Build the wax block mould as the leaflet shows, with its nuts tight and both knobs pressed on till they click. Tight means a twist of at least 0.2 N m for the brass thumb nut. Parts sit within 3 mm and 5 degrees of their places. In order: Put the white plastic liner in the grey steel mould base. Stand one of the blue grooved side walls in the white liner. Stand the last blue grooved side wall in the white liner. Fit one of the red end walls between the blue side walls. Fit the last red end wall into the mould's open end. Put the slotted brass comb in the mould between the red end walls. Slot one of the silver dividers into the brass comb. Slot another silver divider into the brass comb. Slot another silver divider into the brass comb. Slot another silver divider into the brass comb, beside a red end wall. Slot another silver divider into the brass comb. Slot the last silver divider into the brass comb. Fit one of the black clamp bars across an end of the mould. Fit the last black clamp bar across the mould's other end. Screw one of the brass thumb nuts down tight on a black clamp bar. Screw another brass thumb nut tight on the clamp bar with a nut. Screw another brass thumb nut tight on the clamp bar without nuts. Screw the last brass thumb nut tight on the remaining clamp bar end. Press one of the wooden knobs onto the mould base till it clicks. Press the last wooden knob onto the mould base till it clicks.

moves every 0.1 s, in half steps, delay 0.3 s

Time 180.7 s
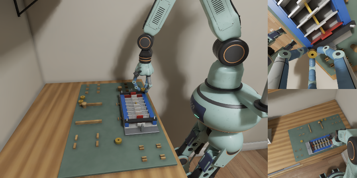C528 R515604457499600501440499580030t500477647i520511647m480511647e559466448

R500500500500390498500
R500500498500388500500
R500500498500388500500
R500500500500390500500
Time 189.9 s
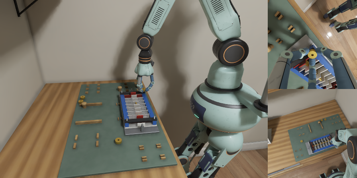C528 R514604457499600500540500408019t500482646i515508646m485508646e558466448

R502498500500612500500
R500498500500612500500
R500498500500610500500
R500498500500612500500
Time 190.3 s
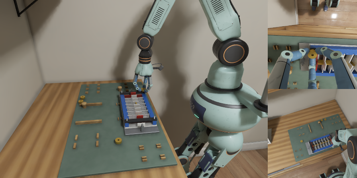C528 R514604457499600500449500414018t500482646i515508646m485508646e558466448

R500498498500612500500
R500498498500610500500
R500498500500610500500
R500498500500612500500
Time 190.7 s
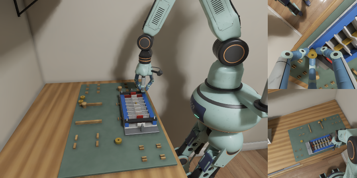C528 R515604457499600501404499471018t500482646i515508646m485508646e558466448

R500498498500610502500
R500498498500612502500
R500498500500612500500
R500498500500612500500
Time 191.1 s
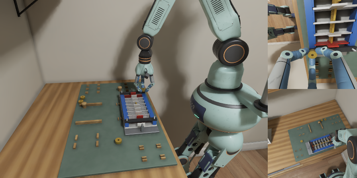C528 R515604457500600501421499561018t500482646i515508646m485508646e558466448

R500498500500610500500
R500498500500610500500
R500498500500612500500
R500498500500610502500
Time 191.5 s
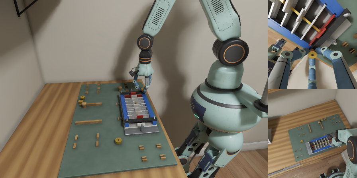C528 R515604457499600501493499600018t500482646i515508646m485508646e558467448

R500498500500612502500i486494493m513495494
R500498500500612500500t500507497i489496495m510496496
R500498500500610500500t500502499i496498498m503499498
R500498500500602500500t500499500i501500500m499500500
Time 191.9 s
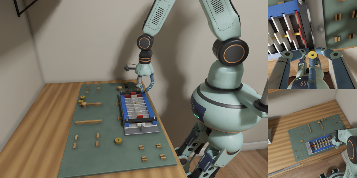C528 R515604457499600500562500579018t500482646i515508646m485508646e558466448

R500498500500566500500t500497500i503501500m497501500
Rt500497500i502502500m497501500
hold
Ri502501500m498501500
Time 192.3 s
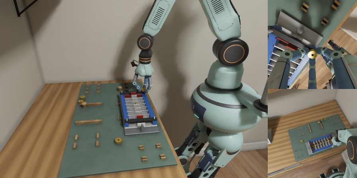C528 R515604457499600500600501508021t500481646i516509647m484509646e558466448

R500500500500492500500t500499500i502501500m499501500
R500500500500454500500m499501500
R500500500500412500500
R500500500500394500500
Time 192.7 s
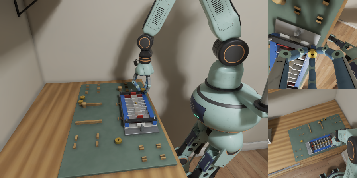C528 R515604457499600500600501498026t500478646i519510647m481510646e558466448

R500500500500390500500
R500500500500390500500
R500500500500388500500
R500500500500390500500
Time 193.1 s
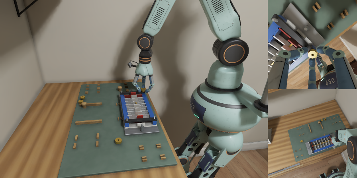C528 R515604457499600500586501551029t500478646i520511647m481511646e558466448

R500500500500390500500
R500500500500388500500
R500500500500388500500
R500500500500390500500
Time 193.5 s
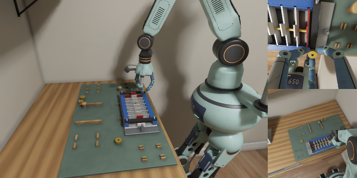C528 R515604457499600501519500598029t500478646i520511647m481511646e558466448

R500500502500390500500
R500500502500388500500
R500500500500388500500
R500500500500390500500
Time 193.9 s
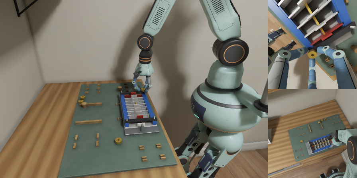C528 R515604457499600500431499573029t500478646i520511647m481511646e558466448

R500500500502390500500
R500500500502390500500
R500500500500388498500
R500500500500390498500
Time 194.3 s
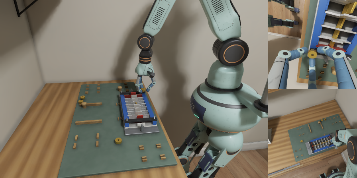C528 R515604457499600500400499497029t500478646i520511647m481511646e559466448

R500500500500390500500
R500500500500388500500
R500500500500390500500
R500500500500390500500
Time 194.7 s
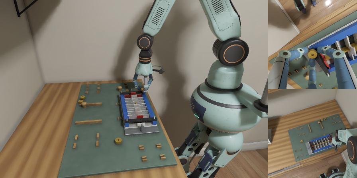C528 R515604457499600500436500423029t500478646i520511647m481511646e558466448

R500500500500390500500
R500500500500388500500
R500500500500390500500t500504500i496498500m504498500
R500500500500388500500
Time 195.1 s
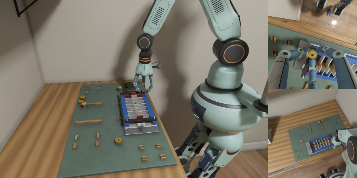C528 R515604457500600500504500400029t500478646i520511647m481511646e558466448

R500500500500396500500t500504500i495498500m504498500
R500500500500436500500t500499500i495498500m504498500
R500500500500478500500t500499500i499500500m501500500
Rt500504498i495496497m506497497
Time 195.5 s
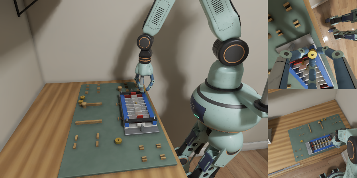C528 R515604457500600500578500437023t500480646i518510647m483510646e558466448

Rt500508497i491494494m510495494
R500500500500508500500t500505499i494496497m507497497
R500500500500546500500t500505499i493495497m507496497
R500500500500588500500t500506498i492495496m508495496
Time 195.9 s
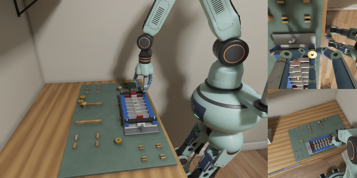C528 R515604457500600500592500462020t500482646i515510647m484509647e558467448

R500500500500606500500t500507497i490495495m510494495
R500500500500612500500t500508496i488494494m511493494
R500500500500610500500t500509495i487493493m512492493
R500500500500612500500
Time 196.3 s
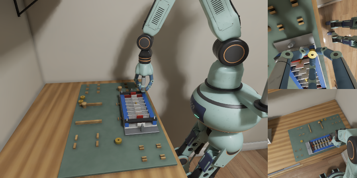C528 R515604457500600500566500425019t500482646i515509646m485509646e558466448

R500500500500612500500t500509496i487493493
R500498500500610500500
R500498500500610500500
R500500500500612500500
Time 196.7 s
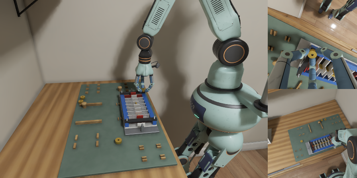C528 R515604457499600500488500401018t500483645i515509646m485509646e558467448

R500498500500610500500
R502498500500612500500
R502500500500612500500
R500498500500612500500
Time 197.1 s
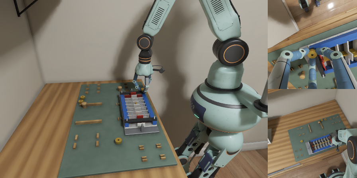C528 R514604457499600500425500434018t500482646i515509646m485509646e558467448

R500498500500610500500
R500498500500610500500
R500498500500610502500
R500498500500612502500
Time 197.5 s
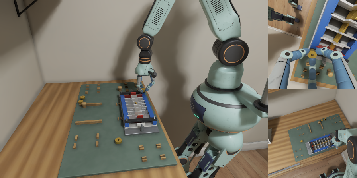C528 R514604457499600500401499513018t500483646i514509646m485509646e558467448

R500498500500612500500
R500498500500612500500
R500498498500610500500
R500498498500610500500i487494494m511491494
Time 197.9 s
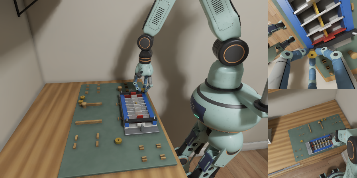C528 R515604457499600501453499588018t500483646i515509646m485509646e558467448

R500498500500610500500
R500498500500612500500
R500498500500610500500
R500498500500610500500t500507497i491495495m509494495
